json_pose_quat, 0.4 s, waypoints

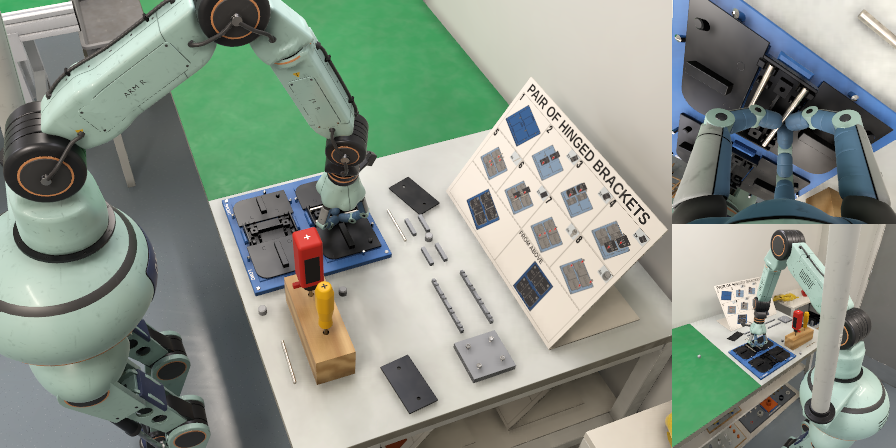R 468 0 820, -2 17 -99, 1 -99 -17, 5, tips 0 -11 132, 8 6 131, -8 6 132. Base. Camera 116 -956 1927, 23 63 -74, 94 -35 -1
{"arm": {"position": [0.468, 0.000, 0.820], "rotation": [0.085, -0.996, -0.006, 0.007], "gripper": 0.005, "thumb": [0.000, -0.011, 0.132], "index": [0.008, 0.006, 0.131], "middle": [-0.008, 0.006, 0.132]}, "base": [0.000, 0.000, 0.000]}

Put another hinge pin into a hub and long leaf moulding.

{"arm": {"gripper": 0.007, "thumb": [0.000, -0.013, 0.132], "index": [0.011, 0.006, 0.131], "middle": [-0.011, 0.006, 0.132]}}
